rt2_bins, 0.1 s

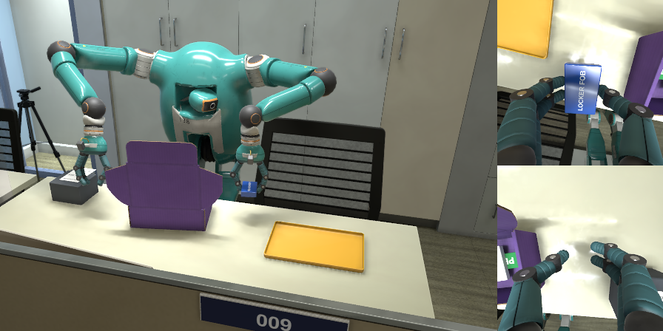R 563 -237 131, 34 3 -94, 0 -100 -3, 32, tips 0 -25 145, 12 24 147, -12 24 147. L 486 268 118, 9 2 -100, 10 -99 -1, 44, tips 0 33 145, 12 -28 147, -12 -28 146. Base. Camera 1747 442 762, -90 -13 -41, -15 99 2

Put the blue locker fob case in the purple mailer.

0 128 128 128 128 128 128 189 128 128 128 128 128 128 128 128 128 131 109 128 128 128 128 195 128 128 128 128 128 128 128 128 128 128 128 128
